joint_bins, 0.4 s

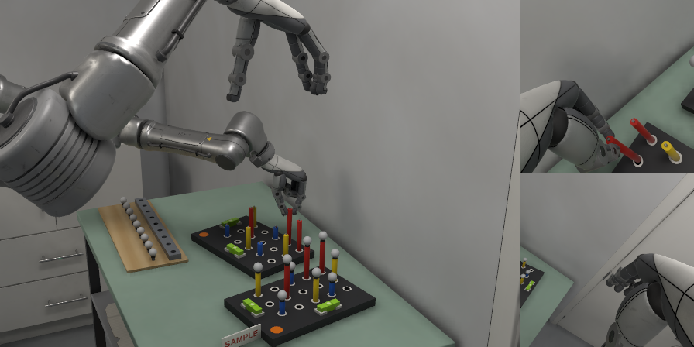R joints 65 91 -20 93 -91 96 -159, 537 -427 564, 0 0 -100, 100 0 0, 104, tips 9 -10 133, 25 112 135, 7 113 135, -11 113 131. L joints 60 26 -58 67 36 -60 48, 825 101 114, 1 0 -100, -99 13 -1, 0, tips 17 -39 134, 17 -62 136, 7 -48 70, -11 -46 62. Torso joints 831. Base. Camera 148 -1282 792, 37 86 -36, 92 -40 0

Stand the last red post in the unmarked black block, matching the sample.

128 128 128 128 128 128 128 255 128 128 128 128 128 128 128 128 128 128 128 128 128 128 128 129 128 127 128 0 128 127 128 128 129 128 128 128 127 128 128 127 128 128 128 128
